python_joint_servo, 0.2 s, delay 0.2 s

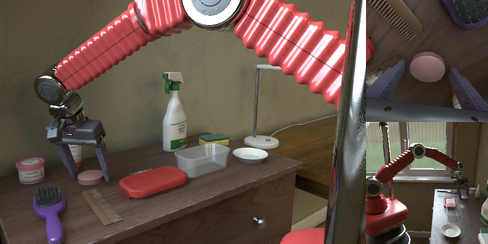R joints -73 50 68 -25 60 90, 329 659 19, 36 -4 -93, 10 100 -1, 90. Camera -411 302 349, 96 14 -23, 14 -99 -1
arm.servo_j([-1.269, 0.866, 1.194, -0.429, 1.052, 1.576])
arm.gripper.move(0.090)

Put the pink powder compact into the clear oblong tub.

arm.servo_j([-1.268, 0.867, 1.195, -0.430, 1.050, 1.575])
arm.gripper.move(0.064)
